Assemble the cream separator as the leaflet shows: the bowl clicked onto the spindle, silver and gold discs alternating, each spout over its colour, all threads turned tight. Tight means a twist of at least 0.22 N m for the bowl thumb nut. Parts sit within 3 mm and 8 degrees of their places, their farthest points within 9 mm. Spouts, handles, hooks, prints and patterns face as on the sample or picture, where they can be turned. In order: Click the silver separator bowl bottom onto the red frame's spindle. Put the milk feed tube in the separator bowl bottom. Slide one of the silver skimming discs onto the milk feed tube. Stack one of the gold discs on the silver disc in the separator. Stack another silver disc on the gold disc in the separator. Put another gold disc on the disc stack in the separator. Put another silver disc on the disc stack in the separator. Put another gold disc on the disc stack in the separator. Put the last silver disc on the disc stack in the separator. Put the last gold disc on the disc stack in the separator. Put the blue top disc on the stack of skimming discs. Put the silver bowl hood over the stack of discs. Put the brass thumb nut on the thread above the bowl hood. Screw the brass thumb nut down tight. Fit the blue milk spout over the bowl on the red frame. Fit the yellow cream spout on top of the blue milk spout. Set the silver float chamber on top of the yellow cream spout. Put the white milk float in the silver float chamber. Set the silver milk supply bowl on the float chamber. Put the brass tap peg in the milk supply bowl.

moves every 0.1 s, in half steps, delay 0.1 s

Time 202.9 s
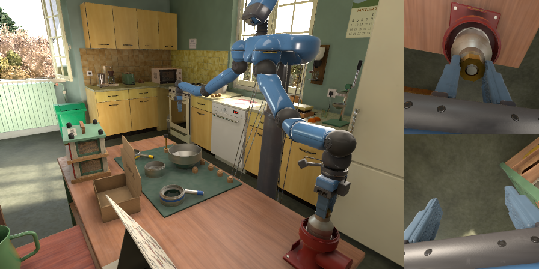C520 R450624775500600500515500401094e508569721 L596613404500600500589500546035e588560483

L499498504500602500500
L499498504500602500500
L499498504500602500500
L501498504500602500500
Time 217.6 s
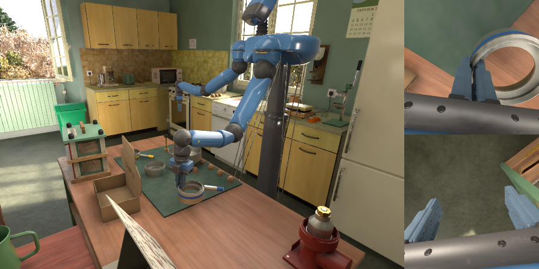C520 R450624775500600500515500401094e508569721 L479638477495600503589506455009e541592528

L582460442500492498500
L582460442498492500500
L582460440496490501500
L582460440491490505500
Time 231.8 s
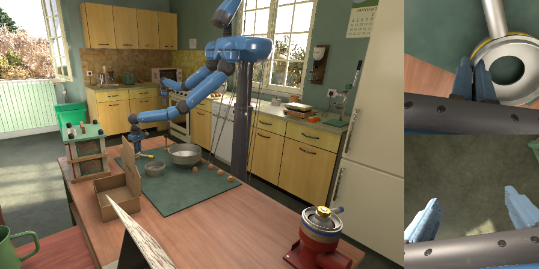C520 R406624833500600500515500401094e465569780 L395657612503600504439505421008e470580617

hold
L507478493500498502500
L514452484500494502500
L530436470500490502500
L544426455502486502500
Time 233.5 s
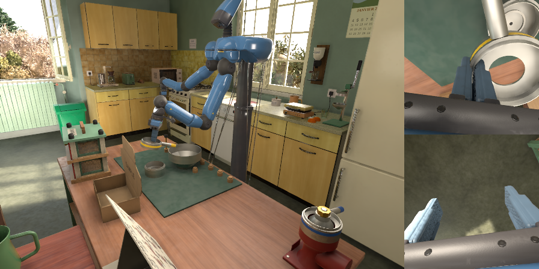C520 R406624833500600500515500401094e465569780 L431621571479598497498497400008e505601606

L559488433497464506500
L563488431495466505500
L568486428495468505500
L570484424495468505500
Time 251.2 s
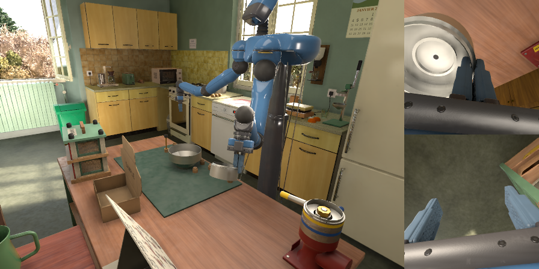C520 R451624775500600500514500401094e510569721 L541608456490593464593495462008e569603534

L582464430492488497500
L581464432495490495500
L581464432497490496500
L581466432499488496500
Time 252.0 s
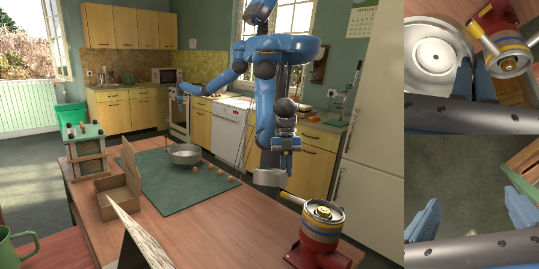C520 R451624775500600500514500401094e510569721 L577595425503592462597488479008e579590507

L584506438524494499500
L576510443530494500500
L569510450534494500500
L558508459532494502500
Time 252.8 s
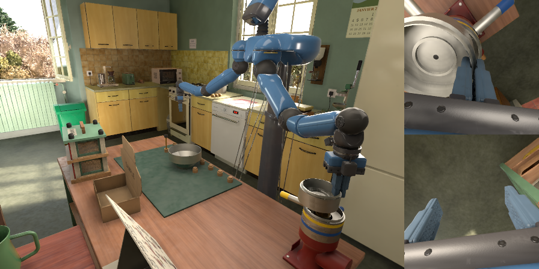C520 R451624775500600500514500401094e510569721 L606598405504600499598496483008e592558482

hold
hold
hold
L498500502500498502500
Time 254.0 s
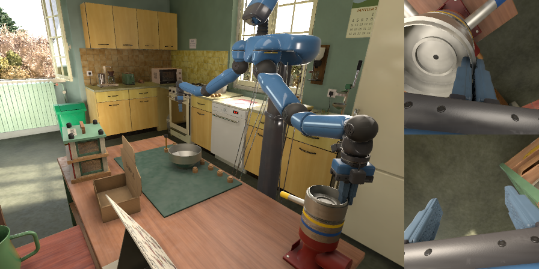C520 R451624775500600500514500401094e510569721 L609602402504600499599496484008e594554480

hold
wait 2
L502500500
L502502500
L502506500
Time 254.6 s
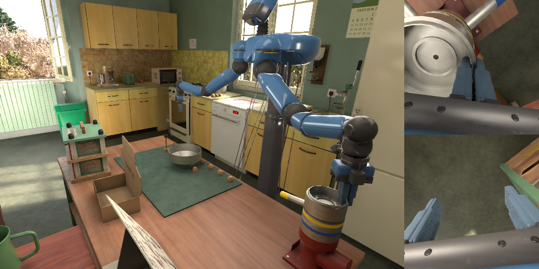C520 R451624775500600500514500401094e510569721 L609602402504600499599496484008e594554480

L500508500500500500512
hold
hold
hold
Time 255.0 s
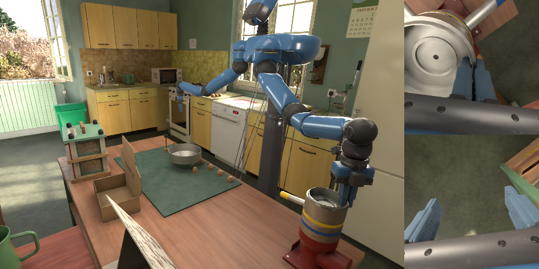C520 R451624775500600500514500401094e510569721 L609604402504600499599496484008e594554480

hold
hold
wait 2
L502472500
L500444502
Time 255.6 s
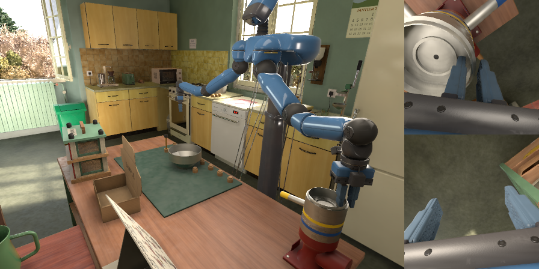C520 R451624775500600500514500401094e510569721 L609604402504600499599496484020e594554480

L492430503500502500500
L479434503500504500512
L459452505490506499500
L441474507480508497500
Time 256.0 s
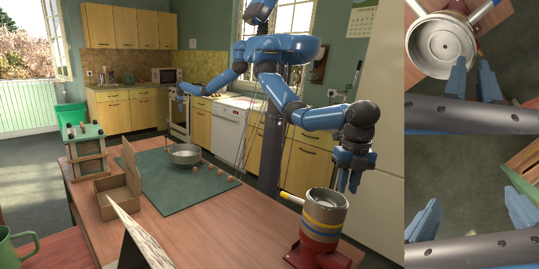C520 R451624775500600500514500401094e510569721 L607590402504600499598496483020e593552479

L422486510474510497500
L407488514470512498500
L400494522474514501500
L396500527482516502500
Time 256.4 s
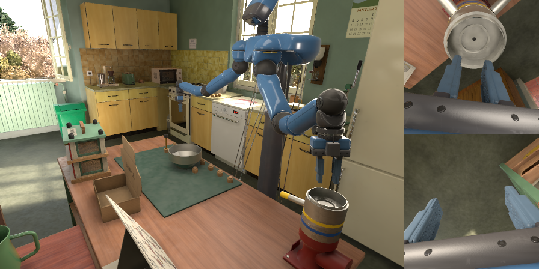C520 R451624775500600500514500401094e510569721 L587585405504597477596490475032e581571489

L395506531488516500500
L397512535490518501500
L398516537494520503500
L402518542496520501500
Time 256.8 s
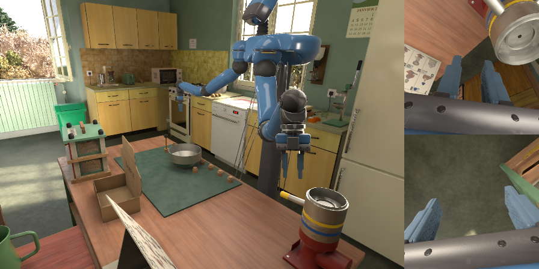C520 R451624775500600500514500401094e510569721 L567586411501594467593487466032e573578495

L403520546498520502500
L403520550498522502500
L406518555498524500500
L408520559498526500500
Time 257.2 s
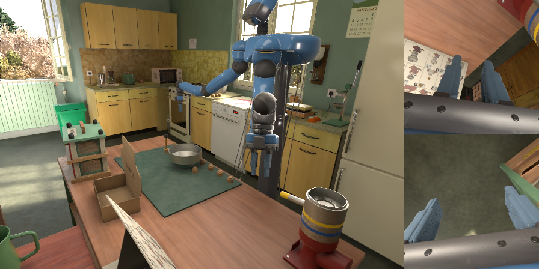C520 R451624775500600500514500401094e510569721 L545591421494593465586487451032e564585503

L410520561500528500500
L413520564500528500500
L417520568500528498500
L418520572500530498500
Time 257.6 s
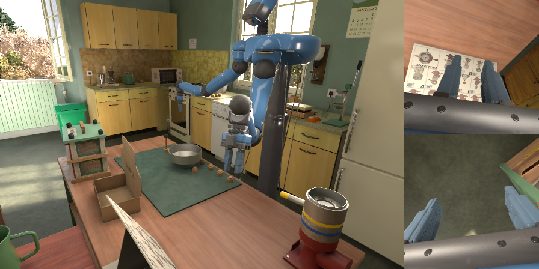C520 R451624775500600500514500401094e510569721 L524595435488593466574486435032e557590512

L420520575500530498500
L424520577500530498500
L427520581500532498500
L431520584500532498500
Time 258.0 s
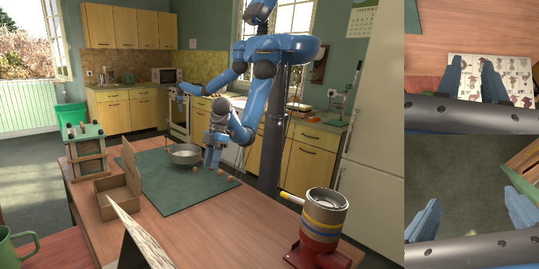C520 R451624775500600500514500401094e510569721 L506600452482593469557484420032e552594522

L435520586502530498500
L436520589502530498500
L440520591502530498500
L444520594502530496500
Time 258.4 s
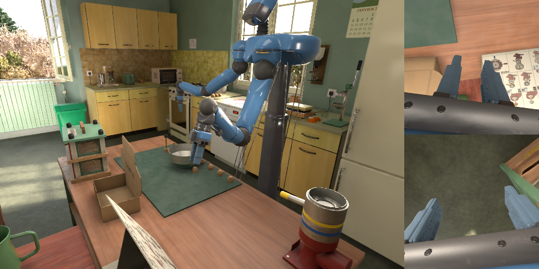C520 R451624775500600500514500401094e510569721 L491604471477594474536483408032e549598532

L446518594502530496500
L449518596502528496500
L453518597502528496500
L455518599502526498500
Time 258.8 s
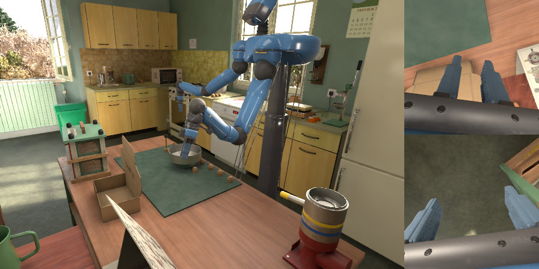C520 R451624775500600500514500401094e510569721 L477609495475595481511484402032e547600542

L459518602504524497500
L461518602504524497500
L463518602504524497500
L467518603505522495500
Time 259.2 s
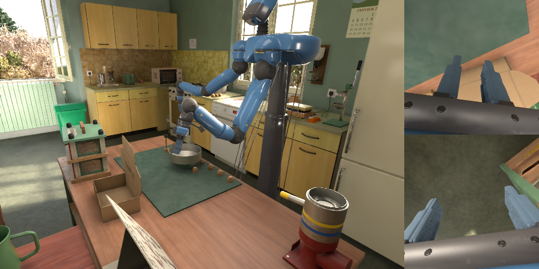C520 R451624775500600500514500401094e510569721 L468613518475596488492486401032e545601550

L471518605505520495500
L472516605505518495500
L474516606505518493500
L476516606505516493500
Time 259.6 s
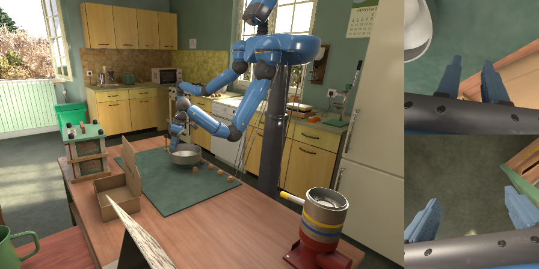C520 R451624775500600500514500401094e510569721 L462617539478597494478489403032e543601555

L478516606505516493500
L482514607503516490500
L484514607503514490500
L487516605502512488500
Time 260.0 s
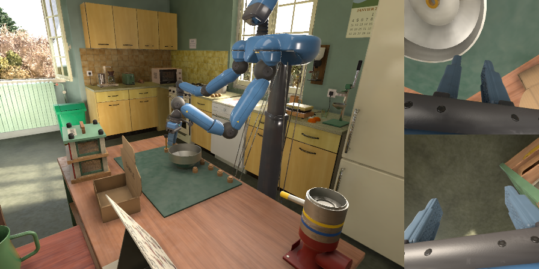C520 R451624775500600500514500401094e510569721 L457621563484599499465494406032e538599563

L489522605500512484500
L491528602500512482500
L494544594500510486500
L494562582499510492500
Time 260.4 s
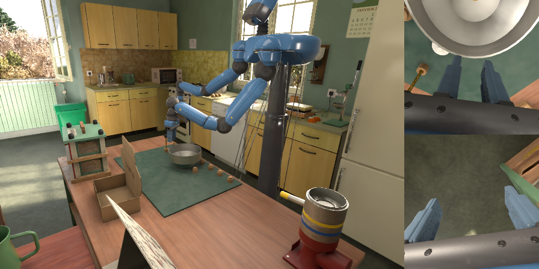C520 R451624775500600500514500401094e510569721 L454627589497600500455499411032e530593574

L496580564501508496500
L498588546
L498576532502502500500
L497556522502504502500
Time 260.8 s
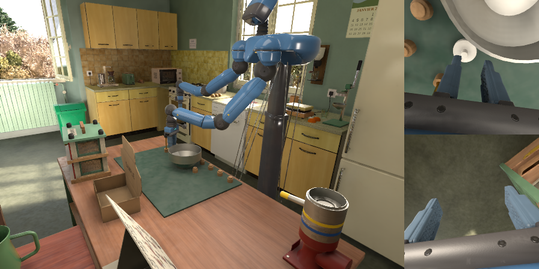C520 R451624775500600500514500401094e510569721 L453645602501600500451500413032e529591579

L499530510
hold
hold
hold
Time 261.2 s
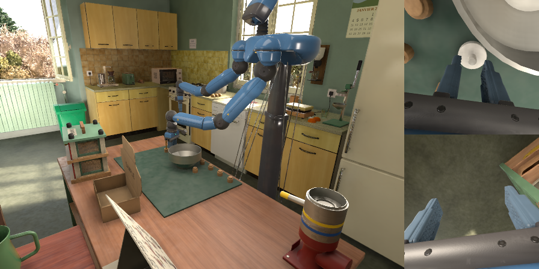C520 R451624775500600500514500401094e510569721 L453651605500600500450500413032e529591579

hold
hold
L498498500
hold
hold
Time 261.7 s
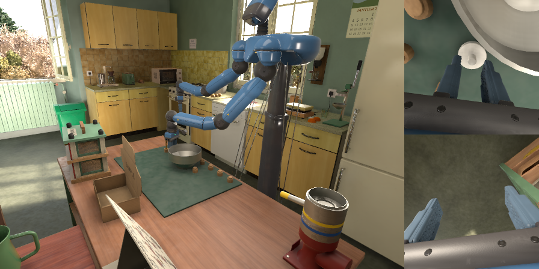C520 R451624775500600500514500401094e510569721 L453650605500600500450500413032e529591579

hold
L500514498
L500530498
L500532500
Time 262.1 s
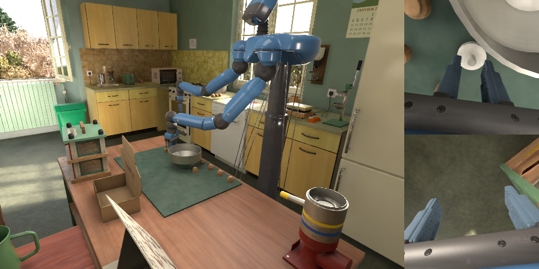C520 R451624775500600500514500401094e510569721 L453653604500600500450500413032e529591579

L500526500
L500514500
hold
hold
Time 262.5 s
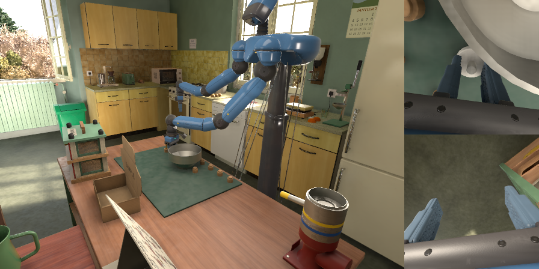C520 R451624775500600500514500401094e510569721 L453657604500600500450500413032e528591579

L502500498500500500475
hold
L500500500
hold
hold
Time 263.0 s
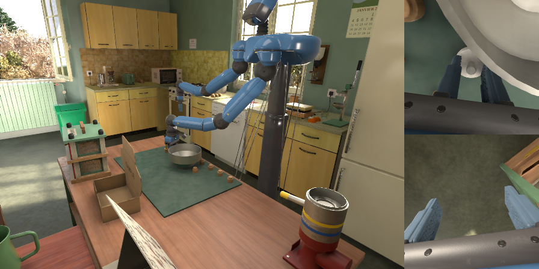C520 R451624775500600500514500401094e510569721 L453657604500600500450500413025e529591579

hold
hold
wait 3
R500496500 L500494500
R500484500e500484500 L500484500e498484500
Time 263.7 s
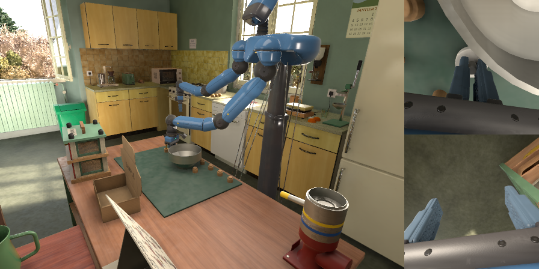C520 R451624775500600500514500401094e510569721 L453657604500600500450500413012e529591579

R500468500e500468500 L500470500e498466500
R502456500e500460500 L500456500e500458500
R502448498e500460500 L502448498e500460500
R502448498e500460500 L502450498e500460500
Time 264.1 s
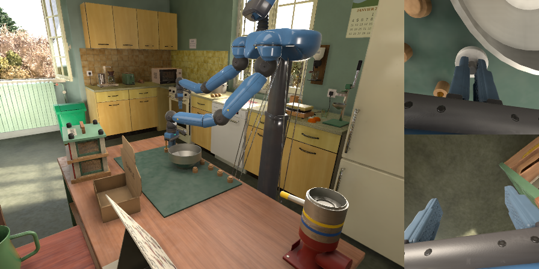C520 R451614775500600500514500401094e510561721 L453648604500600500450500413012e529583579

R500458500e500458500 L500458500e500458500
R500462500e500458500 L500462500e498458500
R500458500e500458500 L500458500e500458500
R500458500e500458500 L500456500e500458500
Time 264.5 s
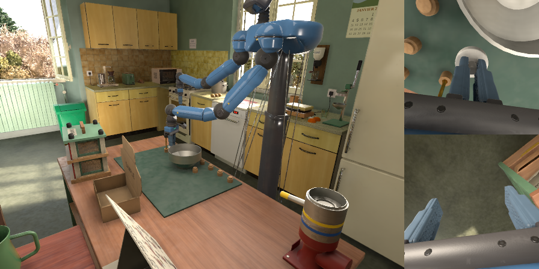C520 R451605775500600500514500401094e510552721 L453638604500600500450500413012e529574579

R500460500e500458500 L502460500e498458500
R500470500e500460500 L502470500e498458502
R500486500e500476500 L500486500e498474502
hold
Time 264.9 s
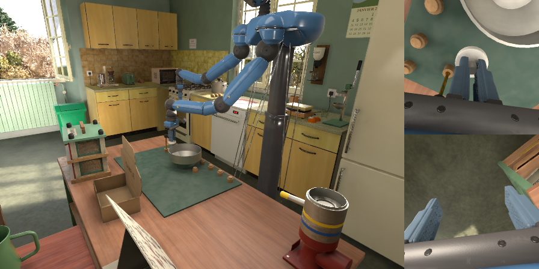C520 R451598775500600500514500401094e510545721 L453632604500600500450500413012e529567579

hold
R500498500
hold
L502498498
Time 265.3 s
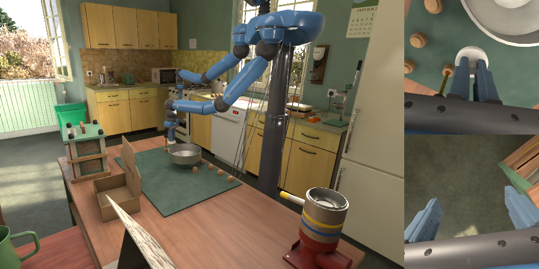C520 R451599775500600500514500401094e510544721 L452632604500600500450500413012e528566579

L509484489500498500500
L519468476500494500500
L532468454500490500500
L549476430500486498500
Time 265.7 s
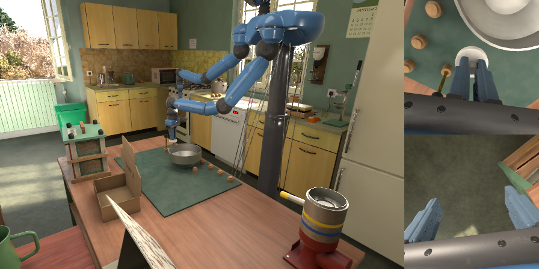C520 R451599775500600500514500401094e510544721 L455628601500600500453500412012e531568578

L559480417500482498500
L562482411498482500500
L564482411498480500500
L563482413500478498500
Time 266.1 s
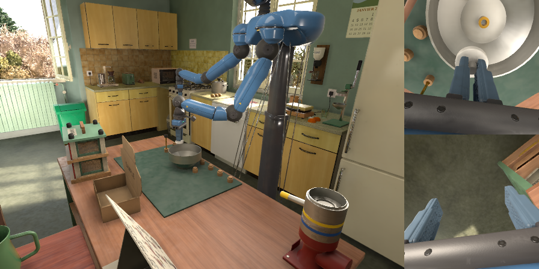C520 R451599775500600500514500401094e510544721 L470623580499600500467500406012e548578568

L561482413500478498500
L561482413498478500500
L562482411498476500500
L562482411500474500500
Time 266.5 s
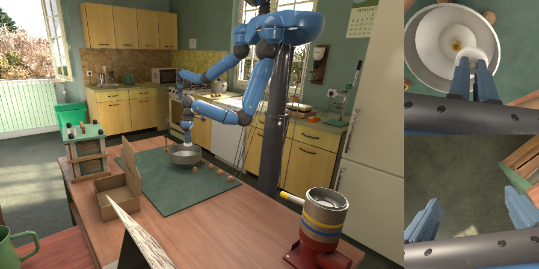C520 R451599775500600500514500401094e510544721 L484619561499600500484500401012e561582562

L562482411499472504500
L560482411497472506500
L560482411497470506500
L560482411495468505500
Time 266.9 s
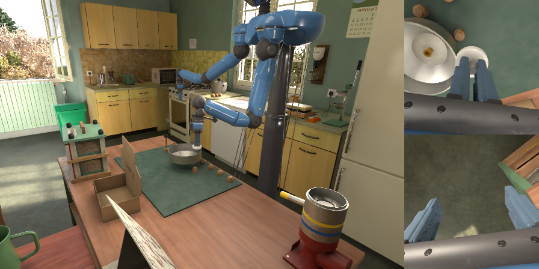C520 R451599775500600500514500401094e510544721 L496615543496600500502500400012e570583561

L560484411495466507500
L560484411495466505500
L560482409495466505500
L560482409495464505500
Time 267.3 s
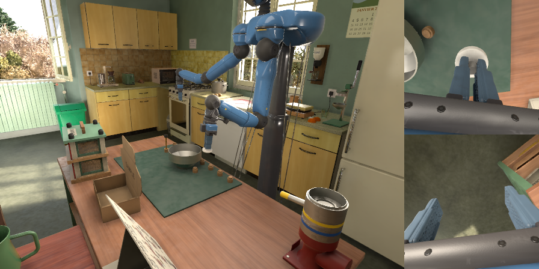C520 R451599775500600500514500401094e510544721 L509611524491600496528499404012e578584562

L562482409496462503500
L560482409494464503500
L560482409494464503500
L562482409494462503500
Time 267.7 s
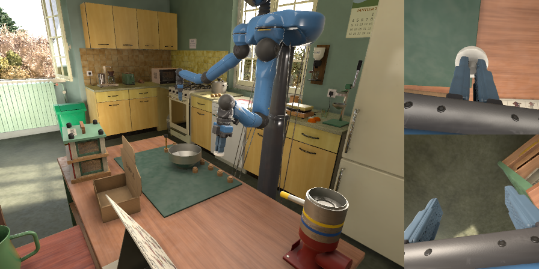C520 R451599775500600500514500401094e510544721 L523607504489599490553497415012e579584562

L562482407494462503500
L562482407494464503500
L562482407496464501500
L562480407496464501500
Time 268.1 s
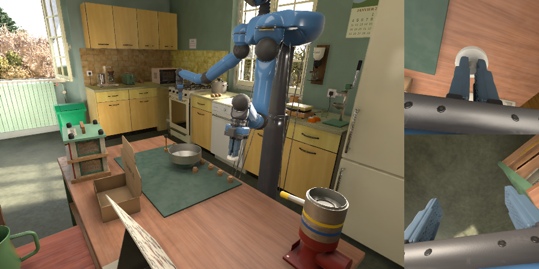C520 R451599775500600500514500401094e510544721 L537603485490598484574497433012e577583557

L562480407496466501500
L564482407496466501500
L564482409498468502500
L564480409500470500500
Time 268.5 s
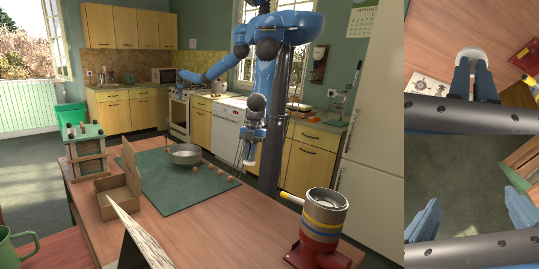C520 R451599775500600500514500401094e510544721 L551599465493598480589497455012e574582545

L564480409500472500500
L564482411502472500500
L564482411504474501500
L563480413506476499500
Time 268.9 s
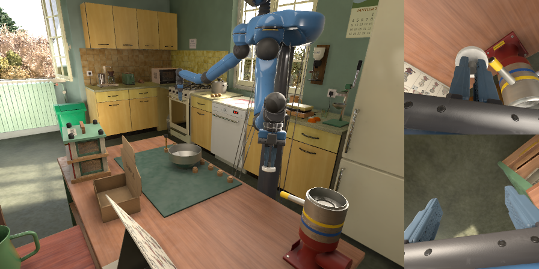C520 R451599775500600500514500401094e510544721 L566595443497598481597498477012e576575524

L563480415510476499500
L563482415514478500500
L561486419518480500500
L558492425522482501500
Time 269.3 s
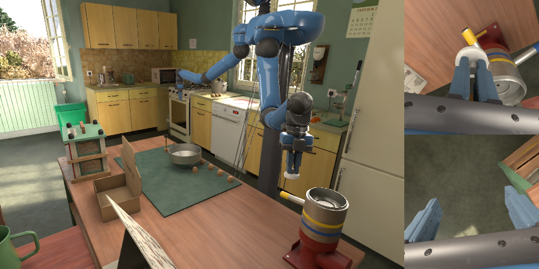C520 R451599775500600500514500401094e510544721 L580591425500600492600500494012e580562503

L556498422518482500500
L557502419506482499500
L551504428500484500500
L539502445498490500500
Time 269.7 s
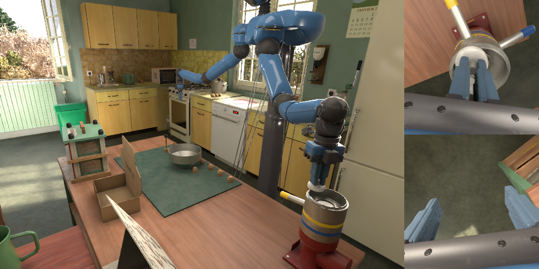C520 R451598775500600500514500401094e510544721 L591591409500600501600500506012e585546490

L522500467498494500500
hold
L500500498
hold
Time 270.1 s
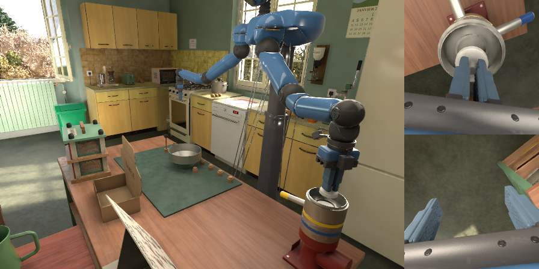C520 R451598775500600500514500401094e510544721 L596592404500600501600500510012e588535483

hold
hold
hold
hold
hold
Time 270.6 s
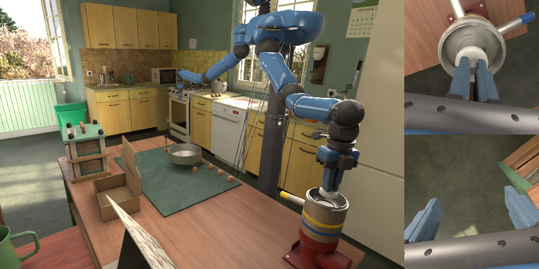C520 R451598775500600500514500401094e510544721 L596592404500600500600500510012e588536483

L500510502
L500522502
L500534500
L500540498
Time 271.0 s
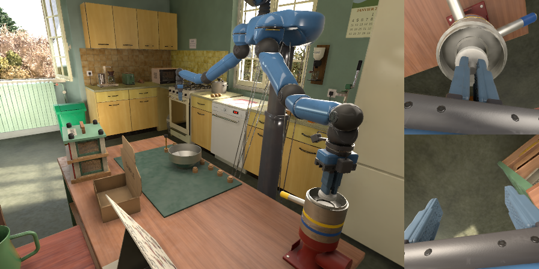C520 R451599775500600500514500401094e510544721 L596595404500600500600500510012e588536483

L500536500
L500528500498500500514
L500514500
hold
